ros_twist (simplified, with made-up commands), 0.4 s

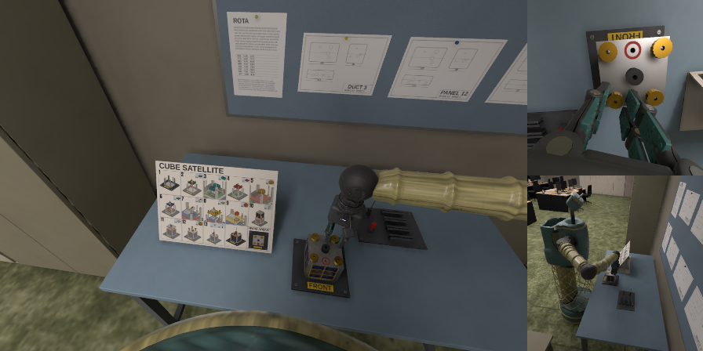R 553 -78 144, 0 0 -100, 20 98 0, 27. Base. Camera 129 24 748, 70 22 -68, 30 -95 0

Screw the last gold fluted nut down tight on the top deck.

twist: {linear: {x: 0.000, y: 0.002, z: -0.005}, angular: {x: 0.01, y: 0.00, z: 1.94}}
gripper: {position: 0.027}
cmd_vel: {linear: {x: 0.000, y: 0.000}, angular: {z: 0.000}}
